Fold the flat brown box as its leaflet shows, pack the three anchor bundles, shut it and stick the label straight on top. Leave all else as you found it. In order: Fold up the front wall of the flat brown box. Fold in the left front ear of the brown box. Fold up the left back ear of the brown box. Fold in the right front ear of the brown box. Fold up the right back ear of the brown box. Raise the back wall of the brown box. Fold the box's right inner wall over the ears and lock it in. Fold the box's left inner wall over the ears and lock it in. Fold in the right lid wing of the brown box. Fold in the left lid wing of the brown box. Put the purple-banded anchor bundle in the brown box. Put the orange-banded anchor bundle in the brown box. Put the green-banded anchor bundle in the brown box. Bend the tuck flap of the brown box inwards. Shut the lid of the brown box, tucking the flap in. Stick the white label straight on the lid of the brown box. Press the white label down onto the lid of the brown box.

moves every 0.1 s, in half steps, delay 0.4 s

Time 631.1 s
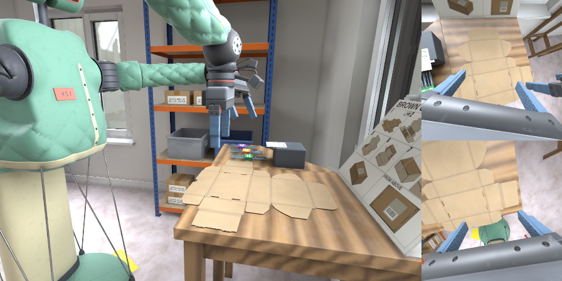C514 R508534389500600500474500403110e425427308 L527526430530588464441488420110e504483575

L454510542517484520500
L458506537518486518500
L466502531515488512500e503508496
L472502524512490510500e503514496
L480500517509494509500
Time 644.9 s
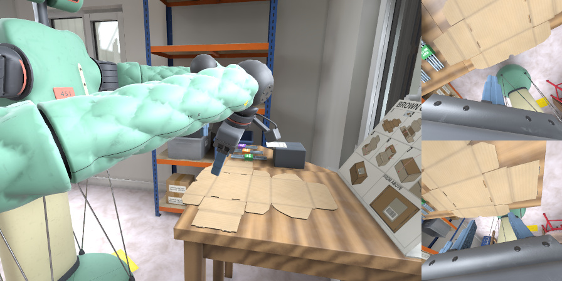C514 R508548388476589539465529411070e422519288 L497542443500600501420500440000e507490568

R520500526486494507500e554464544
R517498520488496506500e549466542
R517498516488496504500e543468539
R514496513488496504500e536476535
R510496511490498503500e529484530
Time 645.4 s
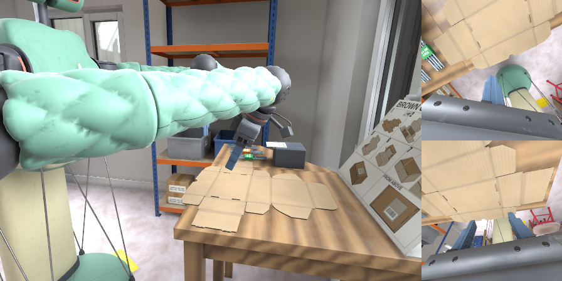C514 R517550398464590524471513405070e440508300 L497542443500600501420500440000e507490568

R508496507494498501500e524484526
R506496503496498500500e520488521
R502496504496500502500
R499496503498500501500 L497496499
hold
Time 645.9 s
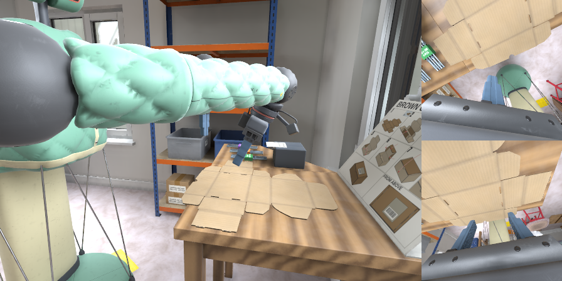C514 R521550402460591513473502404070e450498308 L497542444500600500420500440000e507490568

hold
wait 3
R498496496
hold
hold
hold
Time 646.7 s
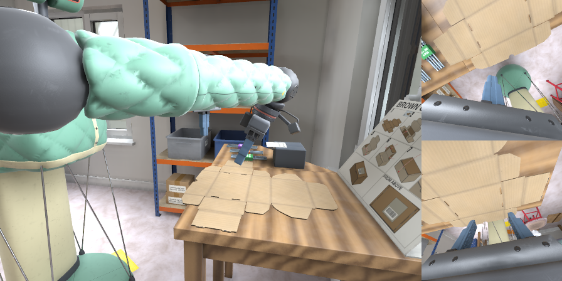C514 R522550403459591511474500403070e452496310 L497542444500600500420500440000e507490568

R500510500 L492504493500516500500
R501524502 L485512483500534500500
R501534502 L479518477500546500500
R500536500 L478518475499554498500
R500540500 L475520473497558499500
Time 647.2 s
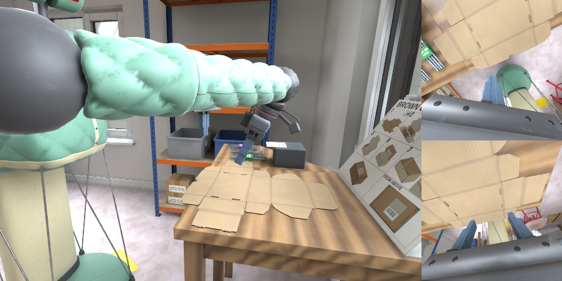C514 R522550402459591511474500403070e451496310 L497542443500600500419500442000e507490568

R498542501 L475522473500558500500
R498544501e506524511 L475528473500560500500e513516464
R497542499 L475536473500558500500
R497536499 L481556481500542500500
R497530499 L489574488500524500500
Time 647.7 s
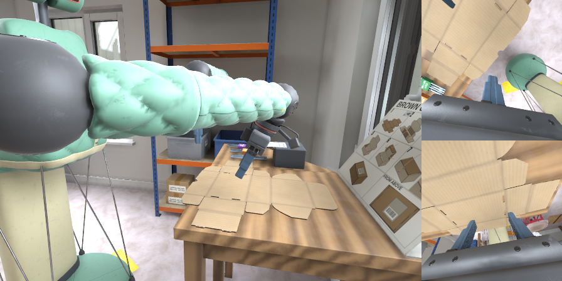C514 R523560402459591511474500403070e452501311 L491548437500600499401500486000e509494562

R498524501 L495572494500512500500
R498518501 L497554499
R498516501 L496526502
R498514501 L496506502
R498510501
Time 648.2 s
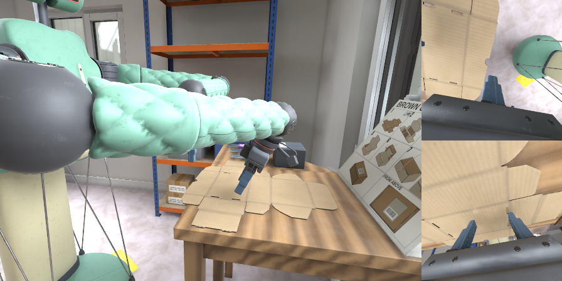C514 R523571402459591511474500403070e452506311 L487564431500600500403500526000e511501554

R497510499
R494514489
R493514477
R488516468
R488516468e490504489
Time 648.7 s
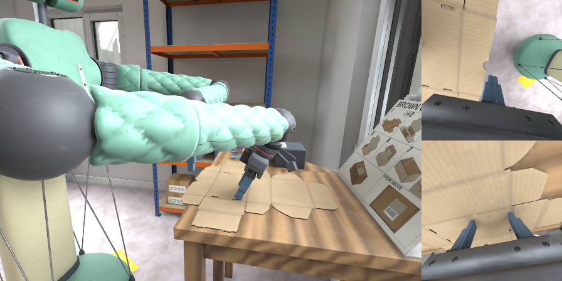C514 R523575402459591511474500403070e452508312 L486569431500600500404500527000e511506554

R490516476e495504496
hold
hold
hold
L500512500
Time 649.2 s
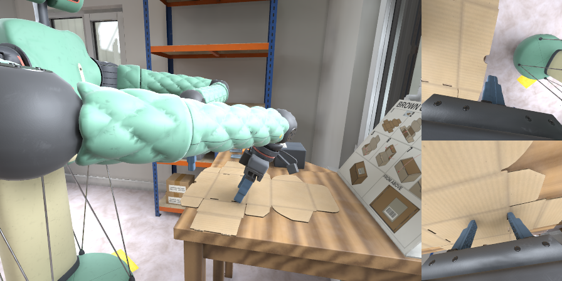C514 R522575398459591511474500403069e450508309 L486569432500600500404500526000e511506554

L500528500
R493518495 L500532500e498516501
L500524500
L508512498
L513502495
L511494494
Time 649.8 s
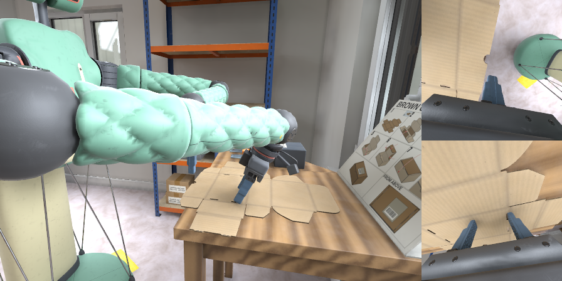C514 R522575397459591511474500403069e449507309 L487573432500600500404500526000e511508554

L505488497
R493518495 L505480497
L506474495
L511468494
L516462492496500497500
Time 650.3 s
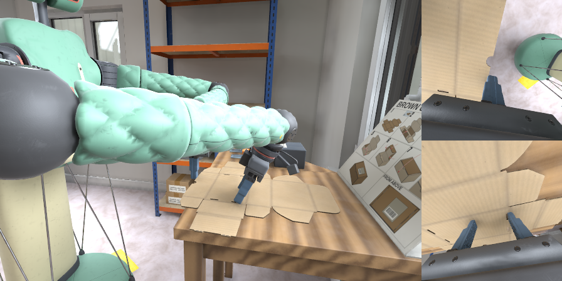C514 R522575397459591511474500404069e449507309 L489576432499600500404499527000e511509554

L528456488492500497500
L540456486487500496500
L552462482484498495500
L560474480481498494500e493500522
L566494479481500494500e493508517
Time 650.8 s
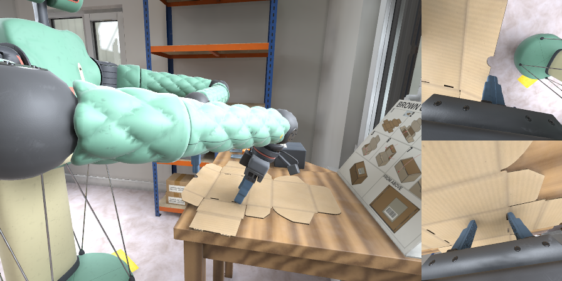C514 R522575397460591511473500404069e449507309 L490570431499600500404499527000e511506555

L569512478481500494500e493518517
L561520482484500495500
L549524486487500496500
L536526491
L521522493
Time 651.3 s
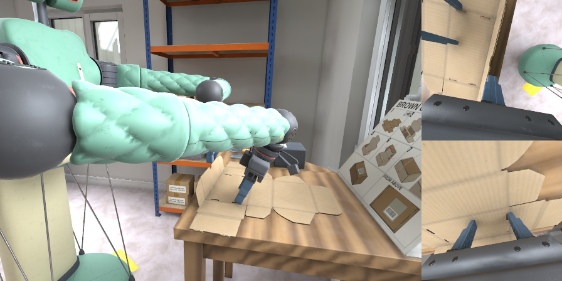C514 R522575397460591511473500404070e449507309 L504562427502599486404505526000e509504560

L513514495
L505510497
L488492502
L468474508
L447472514
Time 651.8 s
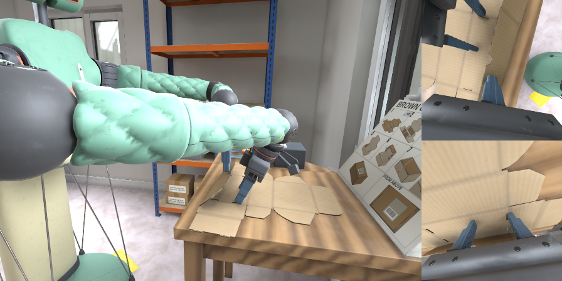C514 R522575397460591511473500404070e449507308 L515568424504597477404510526000e508508562

L432478517
L430494518e495504512
L433510519498500501500e493506513
L455514530496500505500e484512535
L478512545493500508500
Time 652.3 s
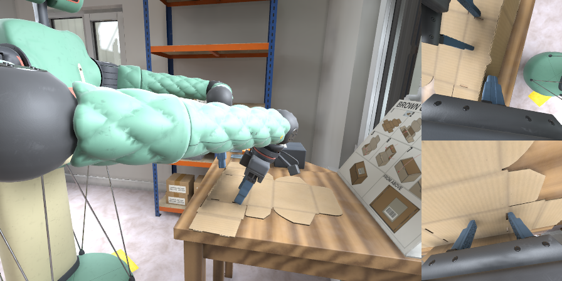C514 R522575397460591511473500404070e449507308 L510564426504597477404510525000e508507564

L487514558492502511500
L488518565495502512500
L488522560503502510500
L490522550509502509500
L493512526
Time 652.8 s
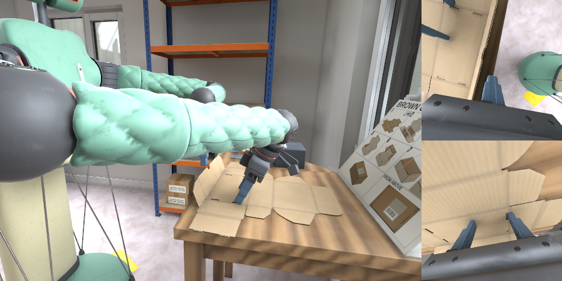C514 R522575397460591511473500404070e449507309 L496566434502597474403508525000e504509573

L498502505504500500500
hold
L499498498
hold
hold
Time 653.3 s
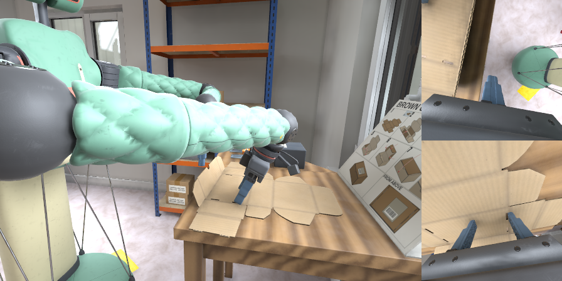C514 R522575397460591511473500404070e449507308 L494572447493597475404500526000e496511586

L544504502488504504500
L589508506479506507500
L589506510484504504500e487506518
L574504509
L562500490
L556500469
